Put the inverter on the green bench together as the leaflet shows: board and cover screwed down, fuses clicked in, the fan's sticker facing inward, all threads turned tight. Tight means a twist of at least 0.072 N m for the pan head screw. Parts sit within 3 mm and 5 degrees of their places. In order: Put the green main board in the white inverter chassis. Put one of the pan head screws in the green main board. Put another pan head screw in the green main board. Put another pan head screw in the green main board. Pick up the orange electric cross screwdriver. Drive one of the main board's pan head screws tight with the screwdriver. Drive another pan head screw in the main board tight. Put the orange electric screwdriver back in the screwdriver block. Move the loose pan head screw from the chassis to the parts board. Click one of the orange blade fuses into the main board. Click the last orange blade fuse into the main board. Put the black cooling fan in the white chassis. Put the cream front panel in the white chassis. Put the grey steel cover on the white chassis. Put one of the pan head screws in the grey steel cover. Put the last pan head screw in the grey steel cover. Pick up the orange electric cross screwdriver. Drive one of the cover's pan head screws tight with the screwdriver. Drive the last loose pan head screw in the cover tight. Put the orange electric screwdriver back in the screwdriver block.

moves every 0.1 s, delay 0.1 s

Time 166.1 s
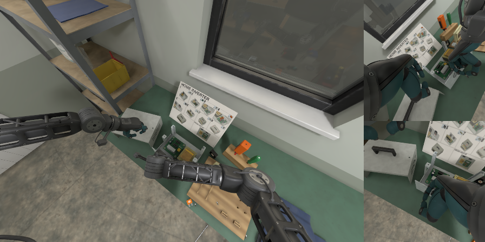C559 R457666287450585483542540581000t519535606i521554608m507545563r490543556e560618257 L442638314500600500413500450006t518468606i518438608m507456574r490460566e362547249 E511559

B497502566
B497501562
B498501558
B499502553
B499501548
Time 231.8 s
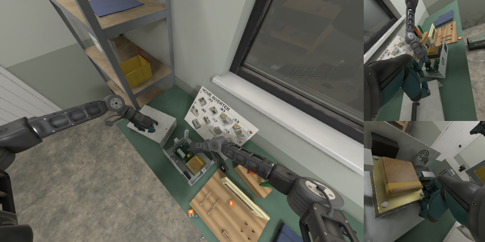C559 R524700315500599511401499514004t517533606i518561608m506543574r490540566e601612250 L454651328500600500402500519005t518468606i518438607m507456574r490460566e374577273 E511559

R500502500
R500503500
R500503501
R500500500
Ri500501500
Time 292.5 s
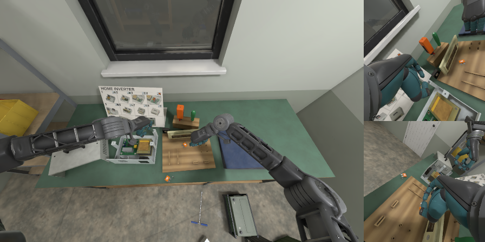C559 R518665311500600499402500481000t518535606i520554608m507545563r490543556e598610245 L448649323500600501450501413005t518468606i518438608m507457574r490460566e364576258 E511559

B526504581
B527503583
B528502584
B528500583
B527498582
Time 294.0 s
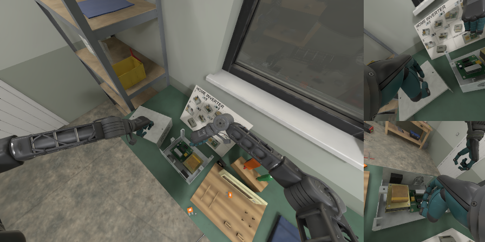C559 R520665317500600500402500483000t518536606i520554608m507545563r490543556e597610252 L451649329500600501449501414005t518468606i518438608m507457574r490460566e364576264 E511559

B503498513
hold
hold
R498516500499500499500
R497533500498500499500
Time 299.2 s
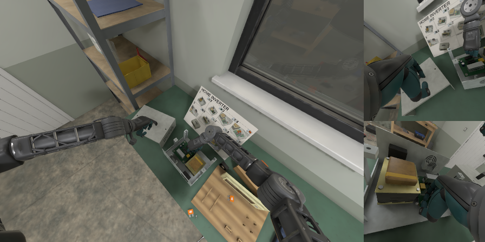C559 R522701315503600492401501483000t518536606i519554608m507545563r490543556e583621253 L454651328500600501448500414005t518468606i518438608m507457574r490460566e366577263 E511559

hold
hold
hold
hold
hold
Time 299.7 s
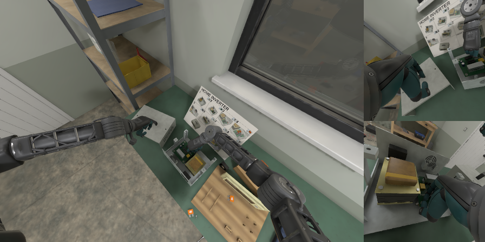C559 R522701315503600493401501483000t518536606i519554608m507545563r490543556e583621253 L454651328500600501448500414005t518468606i518438608m507457574r490460566e366577263 E511559

Rt500504498i501496498
R500500501t500501500i500499500
Rt500498500i500502500
Rt500496501i499504500
Rt500496500i499505500m500500501
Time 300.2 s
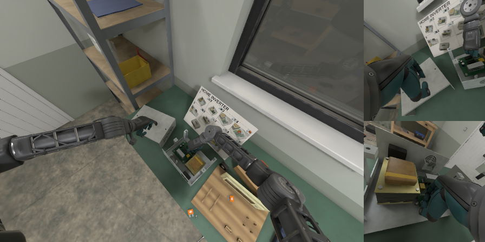C559 R522701316503600493401501483000t518535606i519555608m507545563r490543556e583621254 L454651328500600501448500414005t518468606i518438608m507457574r490460566e366577263 E511559

Rt500499500i500505500m500499505r500498504
Ri500503500m500500506r500497506
Rt499501500m500500506r500498507
Rm500500506r500499506
hold
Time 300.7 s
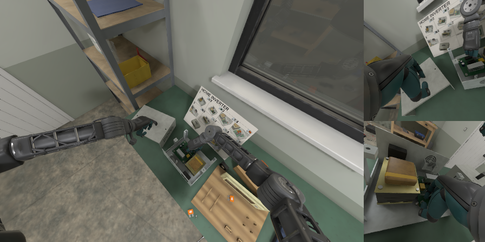C559 R522701316503600493401501483005t518533606i518561608m507544570r490541562e583621254 L454651328500600501448500414005t518468606i518438608m507457574r490460566e366577263 E511559

Rr500500503
Rm500500501
hold
R500499500
R500497500
R500493500
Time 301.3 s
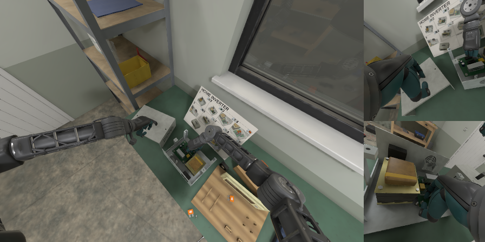C559 R522700316503600493401501483004t517533606i518561608m507544574r490540566e583621254 L454651328500600501448500414005t518468606i518438608m507457574r490460566e366577263 E511559

R500489500
R500485500
R500482500
R501484500
R501491500
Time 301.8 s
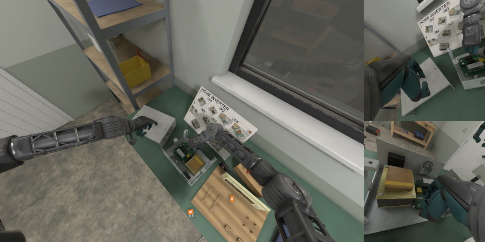C559 R522693316503600493401502483004t517533606i518561608m507544574r490540566e587620253 L454651328500600501448500414005t518468606i518438608m507457574r490460566e366577263 E511559

hold
R499500500
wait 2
R500495500
R500491500
R500493500
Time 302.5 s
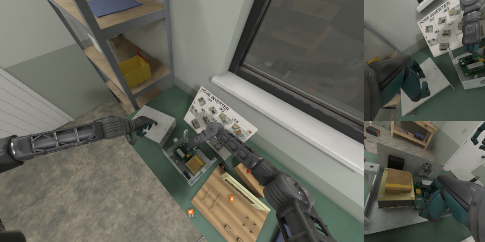C559 R522691316503600492401501483004t517533606i518561608m507544574r490540566e588619253 L454651328500600501448500414005t518468606i518438608m507457574r490460566e366577263 E511559

hold
hold
hold
R500490500
R500482500
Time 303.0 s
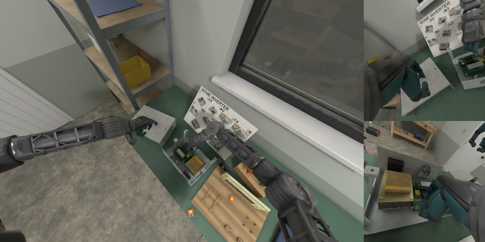C559 R522689315503600492401501483004t517533606i518561608m507544574r490540566e589618253 L454651328500600501448500414005t518468606i518438608m507457574r490460566e366577263 E511559

R501486501
hold
hold
hold
Rt500497505i499504506m499500505r500499501
Rt500485514i498518515m499501520r500498513
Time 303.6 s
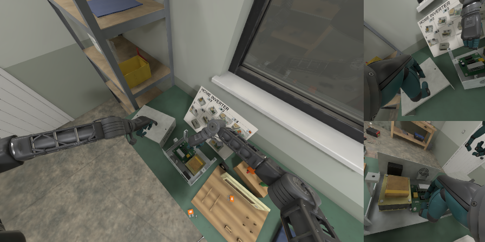C559 R522684316503600493401501483004t517533606i518561608m507544574r490540566e590617254 L454651328500600501448500414005t518468606i518438608m507457574r490460566e366577263 E511559

Rt501468518i500533517m498522542r499508537
Rt499463511i502536508m498555544r497545553
Rt499471502i505525500m499553528r498561541
Rt497485498m500538508r499551516
Rt498493499m500517500
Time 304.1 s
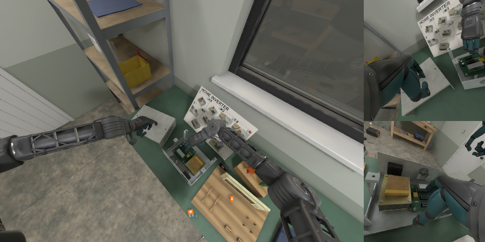C559 R522684316503600493401501483086t517495624i519602625m504589625r488577622e590617254 L454651328500600501448500414005t518468606i518438608m507457574r490460566e366577263 E511559

Rr500513498
Rm500504500
R501499499500501500500t500505501i500492501m500494500r500496499
R504497498500505500500t500516501i500484501m500488500r500489499
R509495496500509499500t500516501i500485501m500488500r500490499
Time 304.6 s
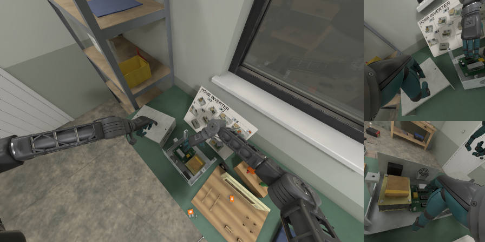C559 R522684315503600492401501483096t515489623i521603625m504605625r488604622e591617253 L454651328500600501448500414005t518468606i518438608m507457574r490460566e366577263 E511559

R515493494500513499500t500513500i500489500m500488500r500489500
R518490493501516499500t500505500m500494500r500494500e530494482
R519489492501518500500t500504500m500495500r500495500e531493480
R519489492500519500500t500503500m500499500r500496500
R519490491500519500500t500509500i500496500m500498500
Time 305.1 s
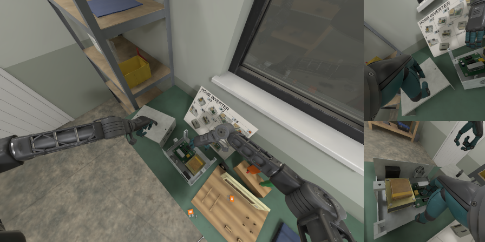C559 R530680313502600493400503508066t515507624i521586625m504589625r488589621e603615245 L454651328500600501448500414005t518468606i518438608m507457574r490460566e366577263 E511559

R519489492500518499500t500503500i500498500
R519489492500518499500t500499500i500501500m500498500
R519489492500519499500t500496500i500502500m500498500
R519490491500519500500
R519489491501518500500
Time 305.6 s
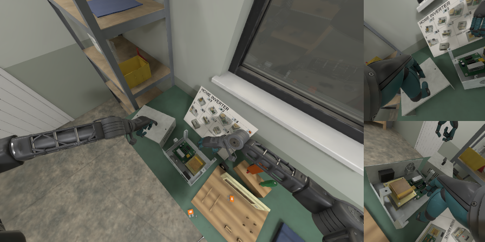C559 R540674308501600493409504542061t515510624i521585625m504586625r488586622e616611234 L454651328500600501448500414005t518468606i518438608m507457574r490460566e366577263 E511559

R519489492501518499500
R519489492500518499500
R519490492500518500500
R519489492500519500500
R519489492500519499500
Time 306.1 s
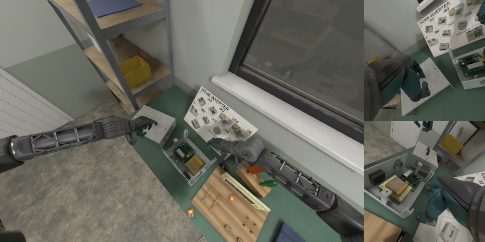C559 R550668304499600494429504570062t515509624i521585625m504585625r488586622e625606222 L454651328500600501448500414005t518468606i518438608m507457574r490460566e366577263 E511559

R519490492500518499500
R519489492500518499500e511487483
R519489491500519499500
R519489492501519499500
R518490492500518499500
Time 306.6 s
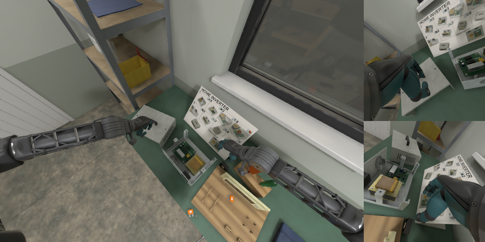C559 R560662299498600495457504590062t515509624i521585625m504585625r488586622e631600212 L454651328500600501448500414005t518468606i518438608m507457574r490460566e366577263 E511559

R519489492500518499500
R519489492500519499500
R519489492501519499500
R519490492500518499500
R519490492500518499500
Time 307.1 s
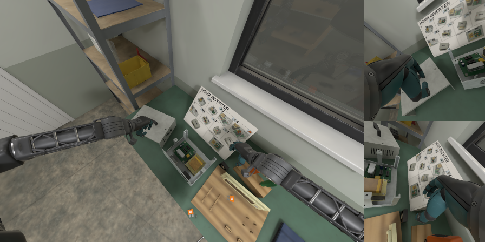C559 R570657295498600496490504599062t515509624i521585625m504585625r488586622e634595204 L454651328500600501448500414005t518468606i518438608m507457574r490460566e366577263 E511559

R519489492500518499500
R519489492500519499500
R519489492500519499500
R518489492500518499500
R519489492501518499500
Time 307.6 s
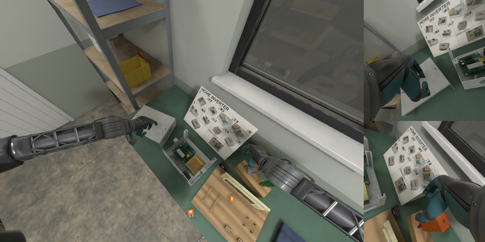C559 R581651290498600497525503597062t515509624i521585625m504585625r488586622e636591199 L454651328500600501448500414005t518468606i518438608m507457574r490460566e366577263 E511559

R519490492501518499500
R519490491500518499500
R518489492500519499500
R519489492500519499500
R519489492500518499500
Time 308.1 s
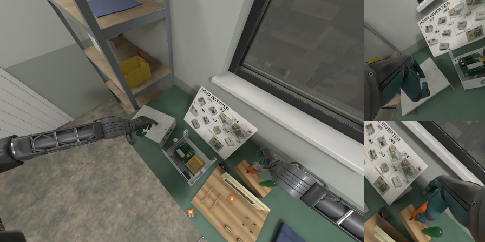C559 R591645286499600499556502583062t515509624i521585625m504585625r488586622e637587196 L454651328500600501448500414005t518468606i518438608m507457574r490460566e366577263 E511559

R519490492500518499500
R515496494500519499500
R511502495500518499500
R506508497500515500500
R502511499500511500500
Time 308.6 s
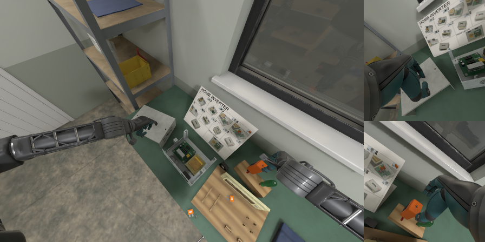C559 R599642282500600500581500559062t515509624i521585625m504585625r488586622e637586196 L454651328500600501448500414005t518468606i518438608m507457574r490460566e366577263 E511559

R500508500500506499500
hold
R500500500
hold
hold
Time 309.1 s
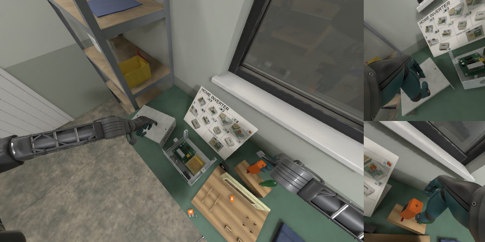C559 R600645282500600500586500550062t515509624i521585625m504585625r488586622e636590199 L454651328500600501448500414005t518468606i518438608m507457574r490460566e366577263 E511559

R496513504500497500500e499503504
R493525507500495500500
R494530506500496500500
R498530502
R501528500
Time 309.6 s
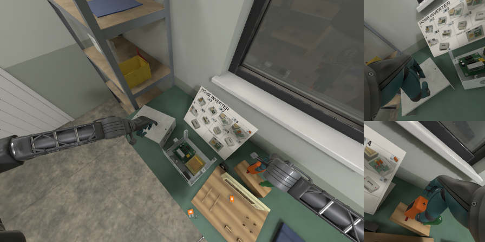C559 R598653284500600499584500555062t515509624i521585625m504585625r488586622e635593201 L454651328500600501448500414005t518468606i518438608m507457574r490460566e366577263 E511559

R500526499
R500516500
R500506500
hold
hold
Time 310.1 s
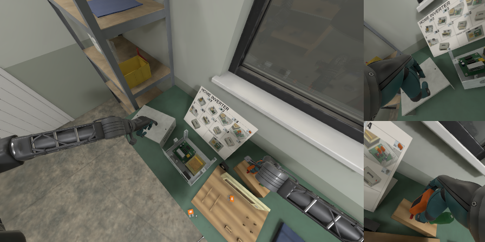C559 R598664284500600500584500555062t515509624i521585625m504585625r488586622e634597201 L454651328500600501448500414005t518468606i518438608m507457574r490460566e366577263 E511559

Rt500505500i500495500m500495500r500495500
hold
Rt500505500i500495500m500495500r500495500
Rt500504500i500495500m500495500r500495500
Rt500504500i500495500m500495500r500495500
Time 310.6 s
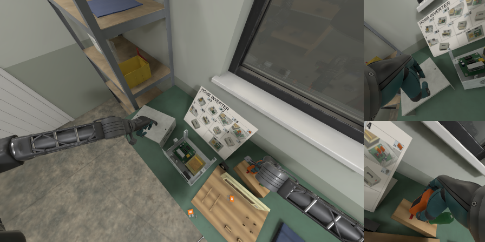C559 R598664284500600500584500555052t515514624i521580625m504580625r488580622e634597201 L454651328500600501448500414005t518468606i518438608m507457574r490460566e366577263 E511559

Rt500504500i500495500m500495500r500495500
Rt500504500i500495500m500495500r500495500
Rt500504500i500495500m500495500r500495500
Rt500504500i500495500m500495500r500495500
Rt500501500i500499500m500499500r500494500
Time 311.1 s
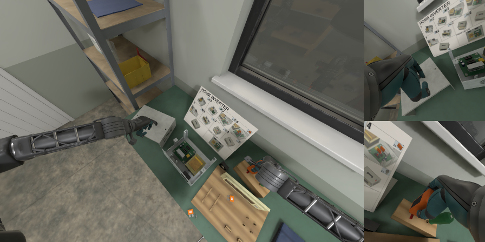C559 R598664284500600500584500555040t515518625i521573626m504573626r488572622e634597201 L454651328500600501448500414005t518468606i518438608m507457574r490460566e366577263 E511559

Rt501517496i500492498m500496498
Rt503533491i499484496m500492497
Rt504542484i499477493m500488496r500494498
Rr500493498
Rt503541484i499474492m501485496
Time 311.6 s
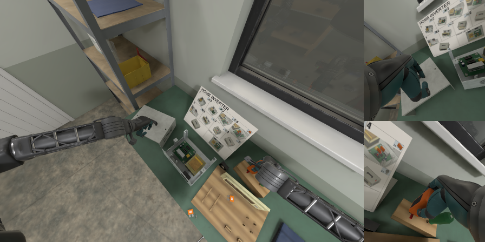C559 R598664284500600500584500555036t516521624i521572625m504572625r487568622e634597201 L454651328500600501448500414005t518468606i518438608m507457574r490460566e366577263 E511559

hold
hold
R500487500
R500473500
R500465501
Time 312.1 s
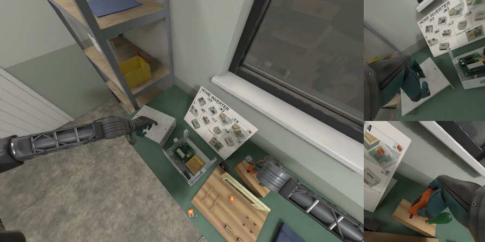C559 R598660284500600500584500555036t517521624i520571625m504571626r487567621e634596201 L454651328500600501448500414005t518468606i518438608m507457574r490460566e366577263 E511559

R501464501
R500464500
R500468500t501542483m500487495
R500480500
hold
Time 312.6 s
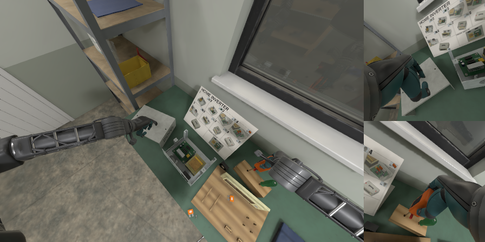C559 R598643284500600500584500555036t516521624i520571625m504571626r487567621e636590200 L454651328500600501448500414005t518468606i518438608m507457574r490460566e366577263 E511559

hold
R501499501
hold
hold
hold
R491499508500498500500 L493514487
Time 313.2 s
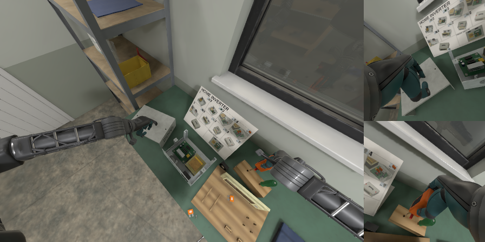C559 R598642284500600500584500555036t516521624i520571625m504571625r487567621e636590200 L454651328500600501448500414005t518468606i518438608m507457574r490460566e366577263 E511559

R482499518500495500500t500541483 L485528473
R472500528500493500500e489522534 L481535467
R467500534500493500500 L483531470
R463498538501492500500 L490519482
R461499535500491500500 L496507494
